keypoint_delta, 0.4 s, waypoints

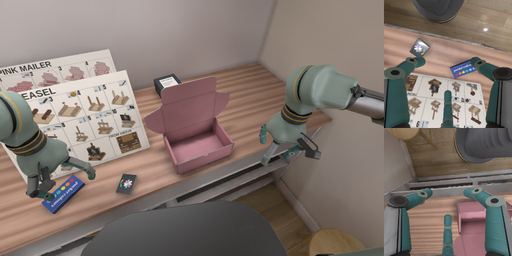R 241 454 304, -1 100 0, -98 -1 20, 70, tips 0 -43 146, 38 22 146, -38 21 146. L -334 459 222, 1 100 0, -43 0 -90, 98, tips 0 57 147, 50 -29 147, -49 -29 147. Base. Head -8 49. Camera 1405, 0 75 66, 100 0 0

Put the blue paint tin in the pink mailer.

R500500500505500499497500501t500500500i500500500m500500500 L501500500496499496500500505t500500500i501500500m499500500 B522566457
